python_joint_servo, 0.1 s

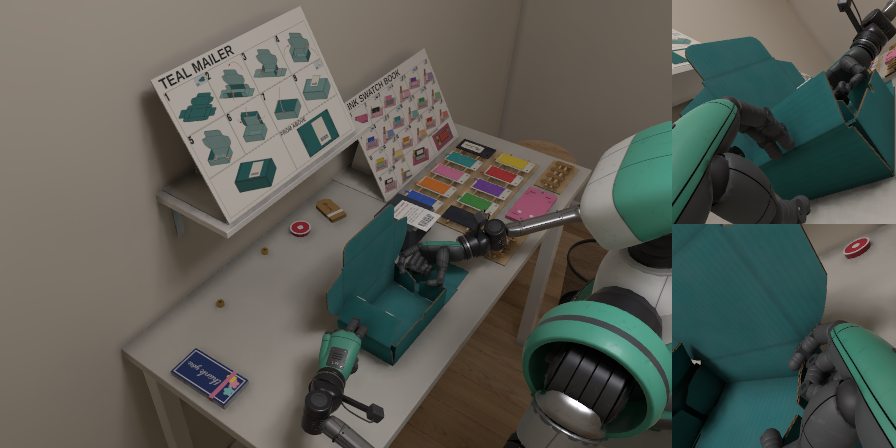R joints 33 58 -57 104 134 -10 -3, 485 -78 62, -1 94 -34, 100 0 -3, 39, tips 15 9 111, 15 82 113, 6 44 74, -10 40 66, -21 39 60. L joints 11 32 -4 92 113 -67 -82, 475 161 63, 24 -67 -70, -24 66 -71, 43, tips 15 -18 124, 23 -76 125, 6 -75 125, -9 -40 66, -21 -39 60. Torso joints 255. Base. Camera -13 855 1112, 47 -60 -64, -80 -60 -1
right.servo_j([0.569, 1.007, -0.994, 1.814, 2.330, -0.168, -0.050])
right.gripper.move(0.039)
right.move_thumb(0.015, 0.009, 0.111)
right.move_index(0.015, 0.082, 0.113)
right.move_middle(0.006, 0.044, 0.074)
right.move_ring(-0.010, 0.040, 0.066)
right.move_little(-0.021, 0.039, 0.060)
left.servo_j([0.192, 0.562, -0.075, 1.598, 1.965, -1.165, -1.439])
left.gripper.move(0.043)
left.move_thumb(0.015, -0.018, 0.124)
left.move_index(0.023, -0.076, 0.125)
left.move_middle(0.006, -0.075, 0.125)
left.move_ring(-0.009, -0.040, 0.066)
left.move_little(-0.021, -0.039, 0.060)
torso.move(0.255)
base.move(0.000, 0.000, 0.000)

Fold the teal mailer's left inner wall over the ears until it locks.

right.servo_j([0.542, 0.982, -0.978, 1.782, 2.341, -0.191, -0.066])
right.gripper.move(0.041)
right.move_thumb(0.008, 0.008, 0.111)
right.move_index(0.010, 0.084, 0.113)
right.move_ring(-0.010, 0.040, 0.065)
left.servo_j([0.297, 0.568, -0.185, 1.563, 1.936, -1.204, -1.413])
left.gripper.move(0.042)
left.move_thumb(0.015, -0.019, 0.124)
left.move_index(0.024, -0.075, 0.125)
left.move_middle(0.006, -0.076, 0.125)
torso.move(0.254)
